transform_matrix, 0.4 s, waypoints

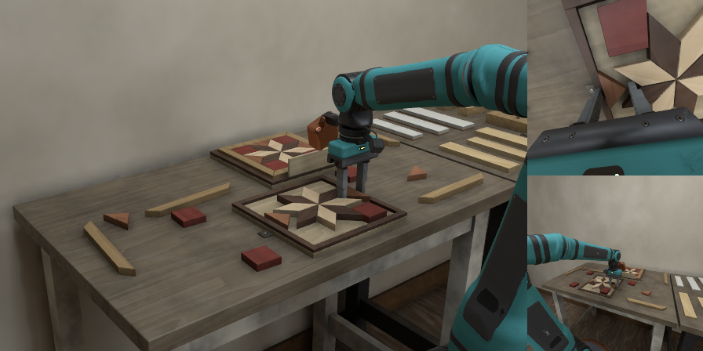R 446 -38 33, 0 0 -100, -9 100 0, 47. Base. Camera -562 841 615, 78 -50 -38, -54 -84 0
matrix: -0.996 -0.093 -0.004 0.446 -0.093 0.996 0.000 -0.038 0.004 0.000 -1.000 0.033; gripper: 0.047
base: 0.000 0.000 0.000

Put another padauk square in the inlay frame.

matrix: -0.996 -0.084 0.004 0.460 -0.084 0.996 0.000 -0.050 -0.004 -0.001 -1.000 0.060; gripper: 0.040
